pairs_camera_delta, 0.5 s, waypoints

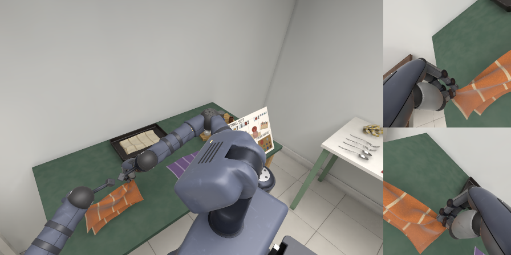R -271 230 952, -10 78 62, -75 -47 47, 0, tips 17 49 121, 26 48 124, 6 53 125, -10 43 56, -22 42 51. L -412 310 828, -9 79 61, 70 49 -52, 0, tips 20 -46 122, 29 -53 125, 5 -44 120, -10 -43 56, -22 -41 51. Base. Camera 1760, 7 -80 -59

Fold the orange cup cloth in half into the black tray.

R: position x=+49 y=-45 z=+59 rotation rx=+0.6 ry=-6.1 rz=-4.5 thumb thumb_x=+3 thumb_y=+25 thumb_z=-16 index index_x=-7 index_y=-11 index_z=-7 middle middle_x=-2 middle_y=-19 middle_z=-11 ring ring_x=+0 ring_y=+0 ring_z=+0 little little_x=+1 little_y=+0 little_z=+1 | L: position x=+71 y=-32 z=+44 rotation rx=+0.5 ry=-6.2 rz=-4.5 thumb thumb_x=+0 thumb_y=-30 thumb_z=-18 index index_x=-10 index_y=+17 index_z=-9 middle middle_x=+0 middle_y=+8 middle_z=-5 ring ring_x=+0 ring_y=+0 ring_z=+1 little little_x=+0 little_y=+0 little_z=+1 | base forward=+0 left=+0 turn_left=+0.0
